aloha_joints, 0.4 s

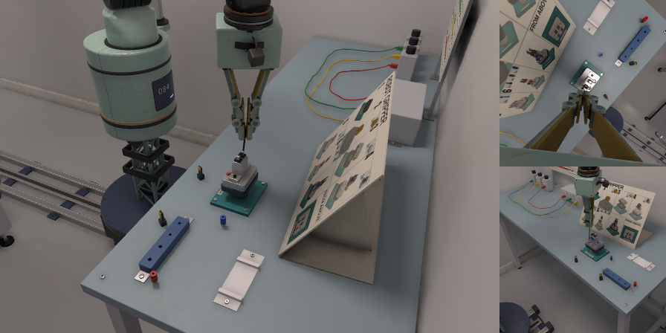R joints 33 34 107 2 42 -152, 634 -381 178, -3 5 -100, -88 -47 1, 4. Torso joints 159. Camera 929 -1037 629, -31 73 -61, 91 41 2
[0.573, 0.591, 1.867, 0.032, 0.735, -2.660, 0.02, 0.159]

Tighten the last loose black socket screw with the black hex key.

[0.579, 0.597, 1.878, 0.053, 0.713, -2.534, 0.00, 0.159]
